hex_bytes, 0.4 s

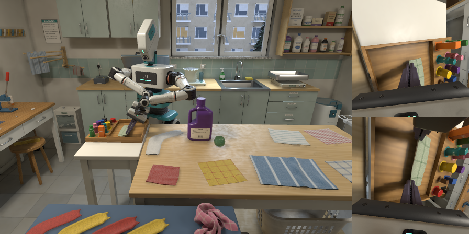R -328 643 1487, -49 87 1, -87 -49 -1, 3. L -331 644 1337, -50 87 0, -87 -50 0, 3. Base. Camera 681, 0 37 93, 100 0 0

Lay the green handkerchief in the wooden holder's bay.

80477D814800800800FFB801779811800800800FFF800800800
